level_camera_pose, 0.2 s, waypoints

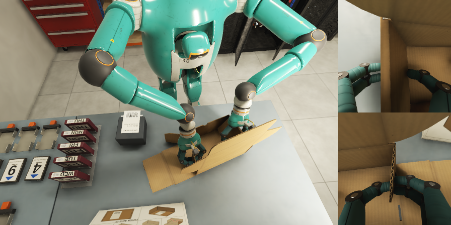R 77 688 186, 16 87 -47, -95 0 -32, 0, tips 0 -11 129, 12 6 131, -12 4 131. L 263 689 279, -1 89 -45, -94 -16 -30, 46, tips 0 32 131, 12 -31 131, -12 -30 131. Base. Camera 717, -3 85 53, 100 3 0
R519672297516587453405500468000t500500500i500500500m500500500 L566672320499589455406484470046t500500500i500500500m500500500 B500500500

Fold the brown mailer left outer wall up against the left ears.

R519672297517586453405500467000t500508497i500488490m500494498 L566672320499589455406484470043i500503499m500501500
